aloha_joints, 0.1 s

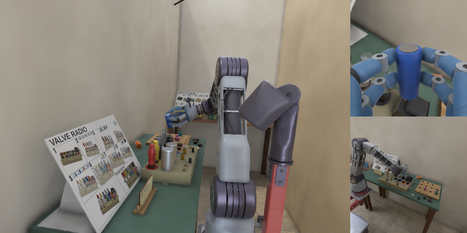R joints 83 19 103 71 83 -58, 613 -467 204, 93 18 -33, 32 -84 43, 26, tips 18 -20 145, 18 21 146, -18 21 146, -18 -21 145. Torso joints 217. Base. Camera 403 678 426, 15 -97 -18, -99 -16 4
[1.452, 0.327, 1.791, 1.242, 1.457, -1.013, 0.20, 0.018, -0.020, 0.145, 0.018, 0.021, 0.146, -0.018, 0.021, 0.146, -0.018, -0.021, 0.145, 0.217, 0.000, 0.000, 0.000]

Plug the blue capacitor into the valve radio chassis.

[1.522, 0.244, 2.013, 1.388, 1.418, -0.963, 0.08, 0.018, 0.010, 0.130, 0.018, -0.023, 0.120, -0.018, -0.023, 0.120, -0.018, 0.022, 0.120, 0.217, 0.000, 0.000, 0.000]
